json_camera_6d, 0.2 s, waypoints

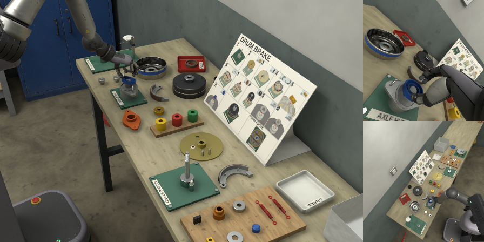R -211 -183 1597, 9 73 68, 98 -20 8, 35, tips 13 16 104, 20 63 105, 5 63 106, -8 34 55. Base. Camera 898, 0 -81 -59
{"arm": {"position": [-0.211, -0.183, 1.597], "rotation": [-0.194, -0.659, 0.727, 0.977, -0.199, 0.080], "gripper": 0.035, "thumb": [0.013, 0.016, 0.104], "index": [0.020, 0.063, 0.105], "middle": [0.005, 0.063, 0.106], "ring": [-0.008, 0.034, 0.055]}, "base": [0.000, 0.000, 0.000]}

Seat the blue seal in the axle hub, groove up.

{"arm": {"position": [-0.210, -0.183, 1.597], "rotation": [-0.382, -0.559, 0.736, 0.924, -0.246, 0.292], "gripper": 0.037, "thumb": [0.012, 0.014, 0.104], "index": [0.020, 0.064, 0.105], "middle": [0.005, 0.063, 0.105], "ring": [-0.008, 0.034, 0.056]}, "base": [0.000, 0.001, 0.000]}
